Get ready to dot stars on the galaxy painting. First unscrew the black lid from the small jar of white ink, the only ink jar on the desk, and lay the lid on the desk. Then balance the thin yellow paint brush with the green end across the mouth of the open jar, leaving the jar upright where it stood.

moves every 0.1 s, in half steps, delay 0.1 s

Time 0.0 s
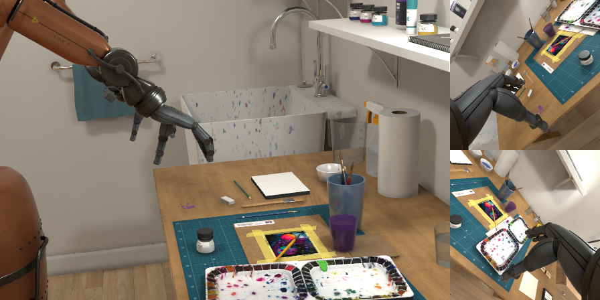C516 R475591551500600500599500516081t513490603i518589604m503590605r489590602e384507534 L449602642501600500401501484081t513510603i518411604m503411605r489410602e369506663

hold
R500504500 L500504500
R500516500e500518500 L500516500e500518500
R500534500e498536501 L500532500e498534501
R498546501e500546500 L498546501e500546500
R498552501e504546501 L500552500e506546498
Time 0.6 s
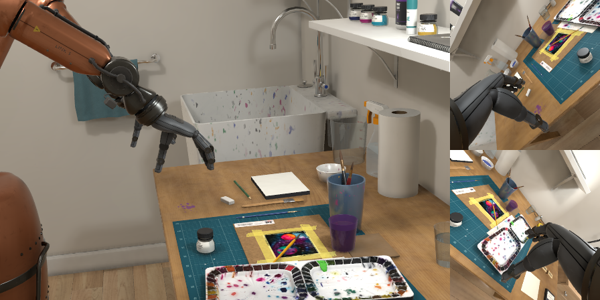C516 R475597551500600500599501516081t513490603i518589604m503590605r489590602e384511534 L449607642501600500401501484081t513510603i518411604m503411605r489410602e369510663

R500550500e504544501 L500550500e506544498
R500544500e502542499 L500544500e502542499
R500538500e498540501 L498540501e498540501
R500538500e498540501 L498540501e498542501
R500536500e497542499 L500538500e498542501
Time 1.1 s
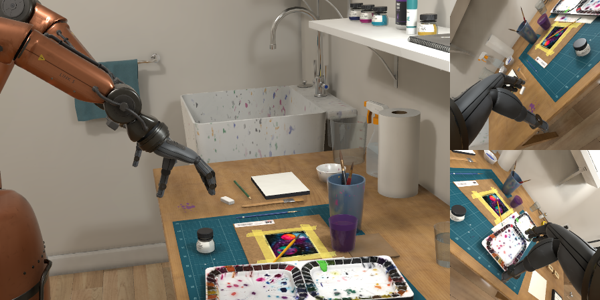C516 R474609551500600500599500516081t513490603i518589604m503590605r489590602e385522534 L449620643501600500401501484081t513510603i518411604m503411605r489410602e370522662

R500528500e493538498 L500528500e492538502
hold
hold
hold
hold
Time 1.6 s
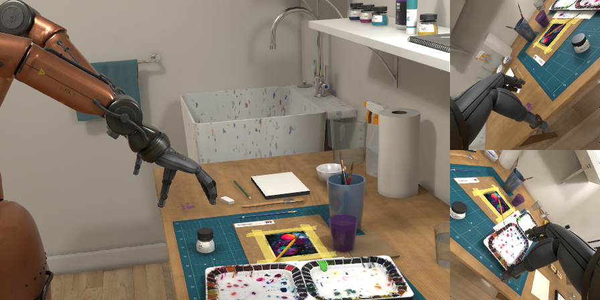C516 R475613551500600500599500516081t513490603i518589604m503590605r489590602e384530534 L449624643501600500401501484081t513510603i518411604m503411605r489410602e369529663

hold
hold
Rr500499500
Ri501500500m501500500r500483501
Ri502500500r501456489
Rm502500500r502446464
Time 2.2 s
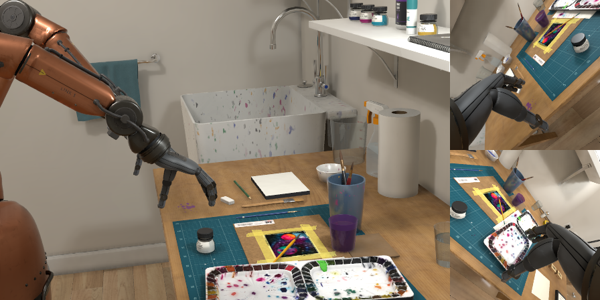C516 R475614551500600500599500516081t513490603i518589604m504590605r489581603e384530534 L449624643501600500401501484081t513510603i518411604m503411605r489410602e369529663

Rr502463455
Rr501486465
Rr501499484
hold
Rr500500498
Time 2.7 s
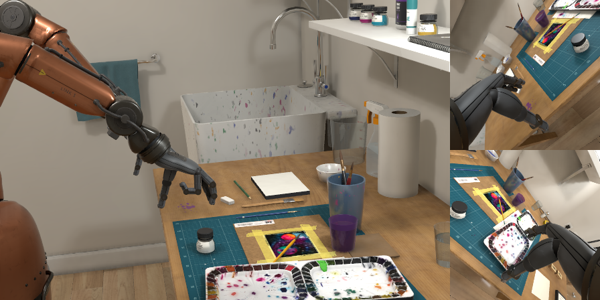C516 R475614551500600500599500516081t513490603i520589604m505590605r491534558e384530534 L449624643501600500401501484081t513510603i518411604m503411605r489410602e369529663

Li499500500m500506500r500501500
Li498500500m500528495r500517501
Li496500500m501547477r501544490
Li496500500m502544463r502554465
Lm502526466r502539456
Lm502508480
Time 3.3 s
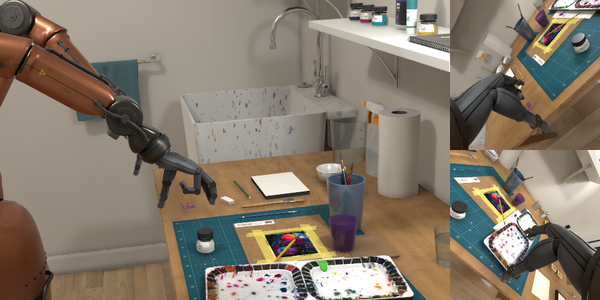C516 R475614551500600500599500516081t513489603i520589604m505590605r491534556e384530534 L449624643501600500401501484065t513510603i514411604m504455585r490452593e369529663

Lm500502493
Lm500501495r500500495
R499502503502500499500t500505501i500493501m500494500 L504500499498500501500t500495501i500505501m500500496r500499496
R498512513510504499500t500512501i500486501m500488500 L519502492488504502500t500488501i500512501
R497522524522510497500t500512501m500488500 L534506483478508503500t500487501i500512501m500500499
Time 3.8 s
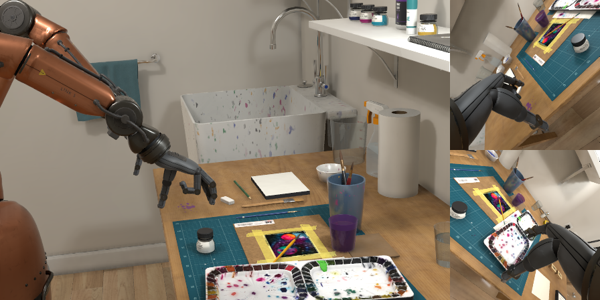C516 R474614552500600500599500516081t513490603i520587605m505589605r491534556e384530534 L449624642501600499401500484058t513510603i513414605m505464563r492467557e369529663

R497528532529512497500t500506500i500496500m500494500 L546508479470510503500t500494502i500503501
R496530533532512496500t500505500i500498500m500495500 L548508479467512502500t501476499i501520499m500500498r500500498
R496528533532512496500t500506500i500496500r500500499 L548508481465512501500t500498499i500500499m500500501r501500500
R497526530532514496500t501521499i500488500m500490499r500500498 L545508482465512501500t500499498i500501498m500500501r500500501
R496526528532514496500t500510500i500496500m500495500r500500499 L543506483463512503500t499506499i499493499m500500501r500500501
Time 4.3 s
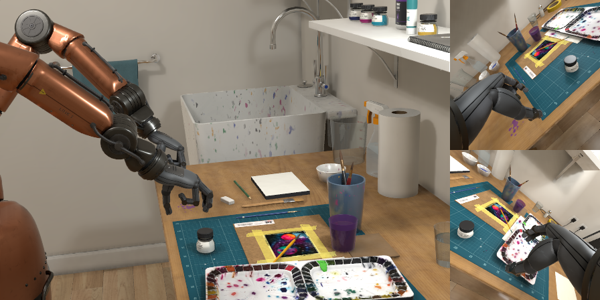C516 R474621559503597522600495506062t513502604i520576605m505577605r491534556e387533530 L459626637497597477400495493030t513490606i513432607m505463561r492466555e378538673

R496526526532512496500t500496500i500503500m500501500r500500501 L543506483463512503500t499504500i499497500
R496526526532512496500r500500501 L541506483465512501500t500501500i500499500
R498526526535514498500 L540506481465512501500
R496526526535514498500 L540506481465512502500
R498526526532512496500 L541508483463512503500
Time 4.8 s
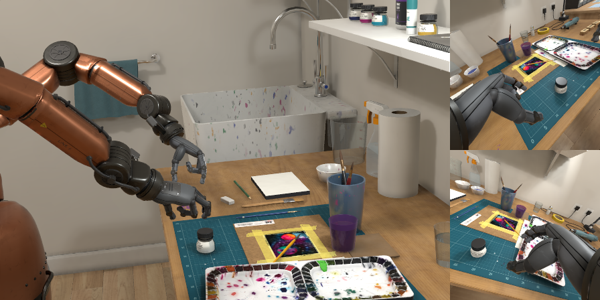C516 R473628569512584552599492490056t513505605i520574606m505574605r491534556e391542518 L472628631489582444401492507037t512495605i513426606m505463562r492466556e387564692

R498528526532512496500 L540508481463512503500
R498530526532514496500 L540508481465512502500
R499532525532514496500 L541510477465512501500
R502532527532512496500 L538516474465512501500
R502536527534512496500 L532526469465512502500
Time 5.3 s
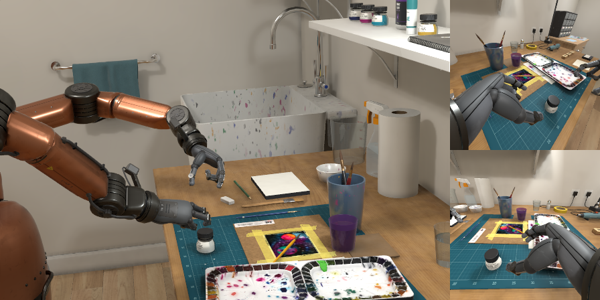C516 R473635576523565573597494475058t513504605i520575605m505575605r491534556e398558507 L482629625479559422402494521037t513495604i513426606m505463562r492466556e396592693

R504538526534514496500 L525532465465512502500
R506542527532514496500 L511542463465510502500
R509544529529512497500 L499550463470510503500
R509542529518508498500 L493546464482506502500
R509536522 L490536469
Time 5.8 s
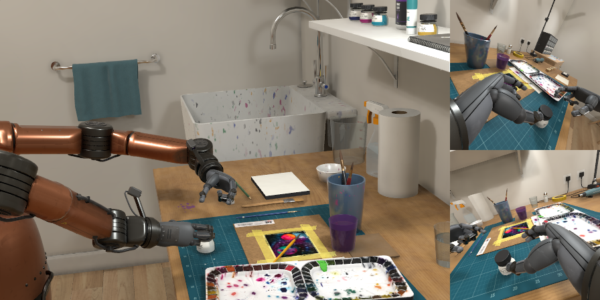C516 R475645585534540585593500463058t513504605i520575605m505575605r491534556e405584500 L487639616469532411405499533037t513495604i513426606m505463562r492466556e403615679

R504520513 L493520483498500501500
R502506506
hold
L500498500
R498502501 L499500498
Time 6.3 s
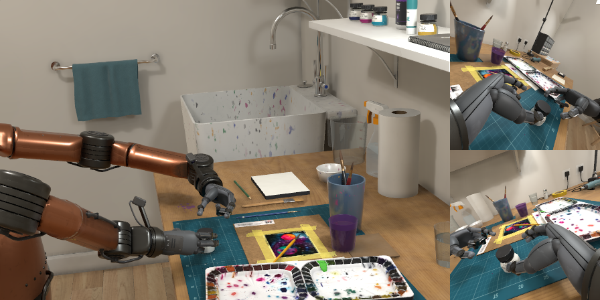C516 R476650588536537586592501461058t513504605i520575605m505575605r491534556e408591502 L486644611468529410406500534037t513495604i513426606m505463562r492466556e403619677

R499510511 L494510487
R501520525 L488520474
R507524536 L485524465
R510524539 L485524459
R511520534 L486520460e496520495
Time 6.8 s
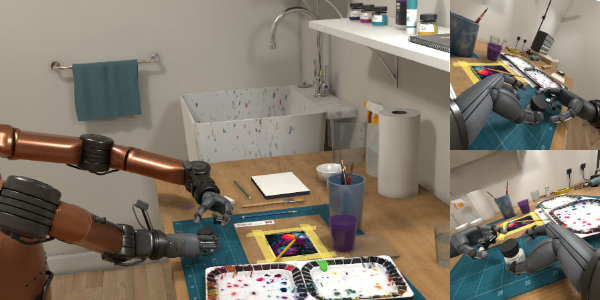C516 R477654594535537586592501462058t513504605i520575605m505575605r491534556e411595505 L483648606468529410406500533037t513495604i513426606m505463562r492466556e403621677

R511516528 L488514468
R510512524 L490510474
R507508521 L492508480
R504504511 L493506485
Ri501499500 Li499499500
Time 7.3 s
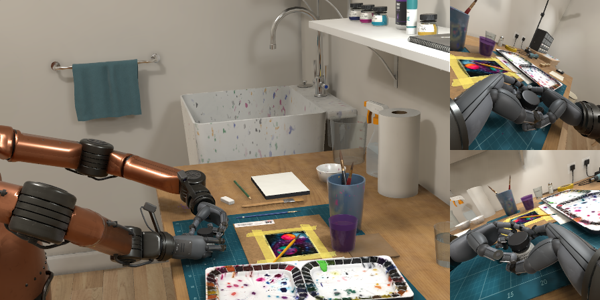C516 R480658600536538585592501461059t513504605i519576605m505575605r491534556e415600511 L481651598468529410406500533036t513495604i513428606m505463562r492466556e402625676

Ri502498500
Lt500501500
Rt500505500i501494500m500495500 Lt500495500i500504500
hold
Ri500494500m500495500 Li500504500
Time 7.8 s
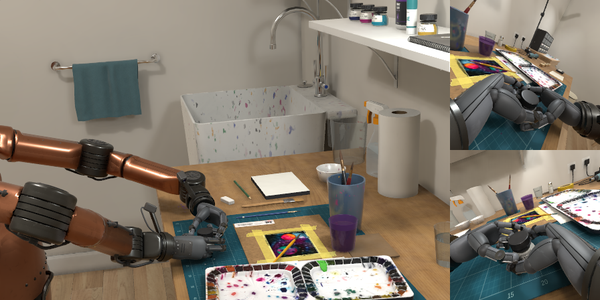C516 R480659600536537585592501461055t512506605i520573605m505573605r491534556e416600512 L481651598468529410406500533034t513493605i513430606m505463562r492466556e402625676

Rt500504500i500494500m500495500 Lt500496500i500505500
Rt500504500m500495500 Lt500496500i500505500
Rt500504500i501495500m500495500 Li499505500
R499498503t500504500i501495500m500495500 Lt499496500i499506500
Rt500504500i500495500m500495500 Lt499496500i499506500
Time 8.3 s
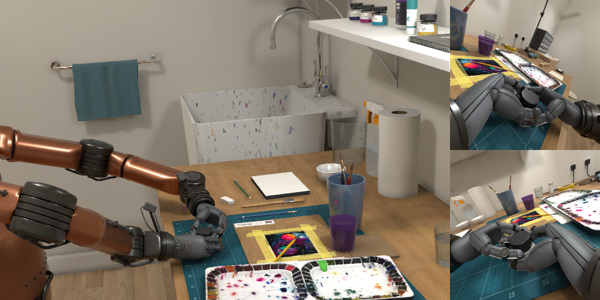C516 R480658600536538586592501461041t512512605i520566605m505565605r491534555e416600512 L480652598468529410406500533024t513487605i513438606m505463562r492466556e402625676

Rt500504500i500495500m500495500 Lt499496500i500506500
Rt500504500i500496500m500499500 Lt500500499i500502500
Rt500499500i500496500 Lt501480495i503520493m500500499r500500499
Ri500496500m500501500 Lt504462485i507536481m500500497r500500497
Ri500496500 Lt506451473i510545468
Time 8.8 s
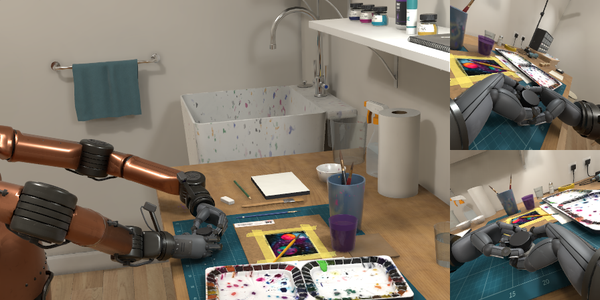C516 R480658600536538586592500461035t512513605i520560605m505563606r491534555e416600512 L480652598468529410406500533018t513484604i512443605m505464561r492466555e402625676

Ri500498500 Li510542470m500500498
Rt502520496i499493498m500490497r500500499 Lt507451472m500500498r500500498
Rt503532490i498486496m499484494r500500497 Li509540472m500500498r500500498
Rt502528492i499487496m499485495 Lm500500498r500500498
Rt501529490i498484495m499483494r500500498 L500498500t506454473i510542471m500500498r500500498
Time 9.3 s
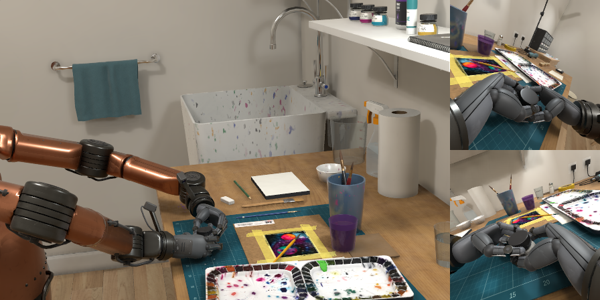C516 R480658600536538586592500461029t514518604i520558605m506562605r491534554e416600512 L480652598468529410406500534014t514481604i513446604m505463556r492466552e402625676

Rt501532487i498482493m500481492r500500498 L499498496
Rt502536483i498480492m499479491r500500498 L498498494t505455474i510543470m500500498r500500498
Rt503540479i498478491m499477489r500500498 L498498492
Rt503543476i497476490m499475488r500501498 L497498490
Rr500501498 L497498490r500499499
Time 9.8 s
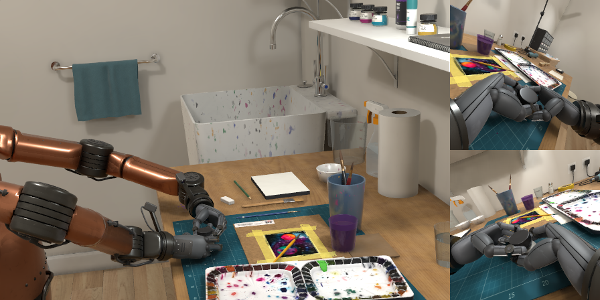C516 R480658600536538585592500461026t516520604i520556604m505561605r491535550e416600512 L480652597468529410406499533013t514479604i513444604m505463553r492466549e402625676

Ri496478491 L497498490
Ri496480492r500500499
Rt501543475m504477489 L498496492499494498500
Rt499542476i501478491 L498494492499484498500t504460476r500499499
L498494494500476500500
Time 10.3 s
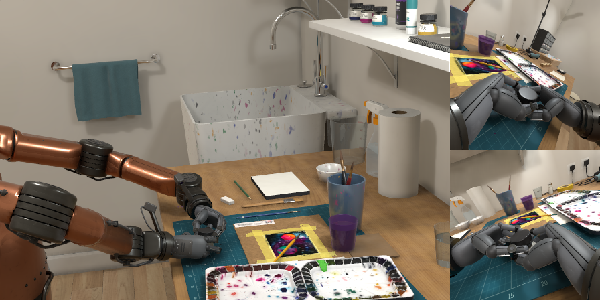C516 R480658600536538585592501461023t518521603i519554604m499558604r491537547e416600511 L480652596472530409404500529011t514476603i513444604m505462552r492465548e401625677

Rt497543476i497481492 L498496494498470501500
L500498494498468501500
Rt497543476i494483493m505477488 L501500496501466502500
L501498496500464500500
Rt497542476i496480491m505476486 L503498497499464498500t509458475r500499500
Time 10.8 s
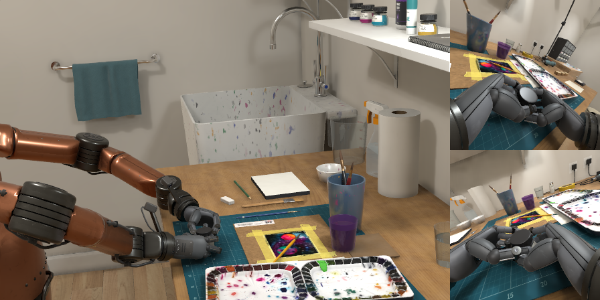C516 R480658600535538586593501462023t516521603i521553604m499559605r491538548e415600511 L480652595495530405400500505012t510478603i514446604m505461552r492464547e397623685

L504500499500462500500
Rt499541477m499475485r500499499 L504498501500462500500
L504498501500462500500t515457475
L506500500499460498500
Rt504541478i492482492m495474486r500499499 L507500502499460498500
